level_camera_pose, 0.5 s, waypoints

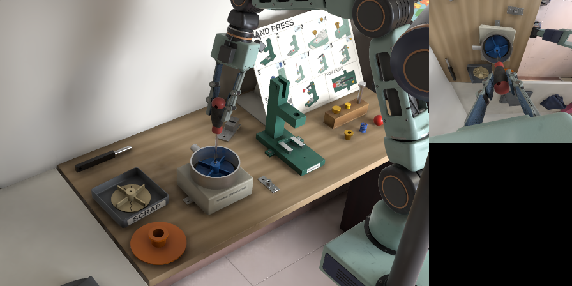R 42 903 1258, -21 93 -30, 83 2 -56, 32. Base. Camera 1949, 2 63 78, 100 -3 0
R511726565479593470583502444032 B500500500

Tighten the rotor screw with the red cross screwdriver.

R511727564464593504492501400000
